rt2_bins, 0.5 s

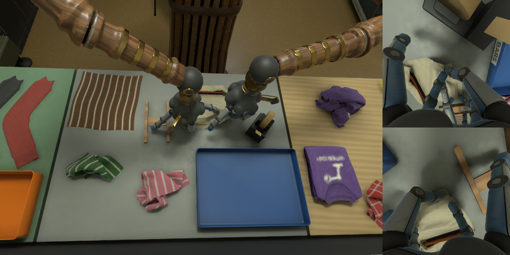R 543 -92 17, 1 1 -100, -96 -29 -1, 25, tips 0 -23 177, 136 0 166, 0 21 176, -140 0 162. L 524 97 58, 0 -7 -100, 80 60 -4, 0, tips 0 9 180, 116 0 177, 0 -8 180, -115 0 177. Base. Camera 890 -125 800, -37 7 -93, 1 100 7

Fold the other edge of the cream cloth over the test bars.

0 128 128 128 128 128 128 209 128 128 128 127 128 129 128 128 128 128 128 128 128 128 128 128 128 128 255 128 128 128 128 128 128 128 128 128 128 128 128 128 128 128
